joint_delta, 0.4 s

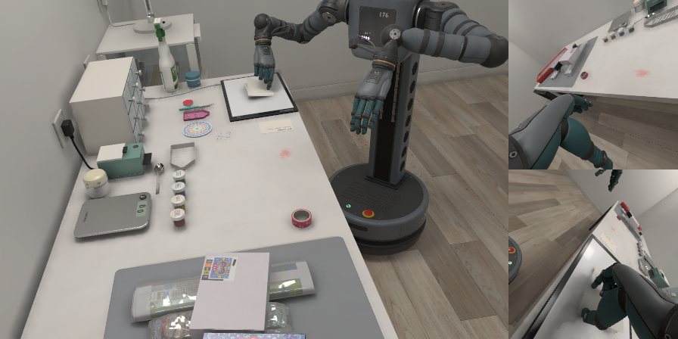R joints -37 44 56 129 87 -86 -45, 274 -343 763, 10 -9 -99, 70 71 1, 26, tips 15 18 124, 15 75 125, 6 44 74, -10 40 66, -22 39 60. L joints 87 51 -77 115 60 -84 63, 478 149 849, 0 0 -100, -100 0 0, 96, tips 15 12 123, 21 -106 124, 4 -106 125, -13 -107 122, -28 -104 102. Torso joints 561. Camera 1471 609 1459, -61 -54 -58, -61 78 -9

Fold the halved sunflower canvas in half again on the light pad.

R502506508502507493509502t500499501i500503500m500500500r500500501l500500500
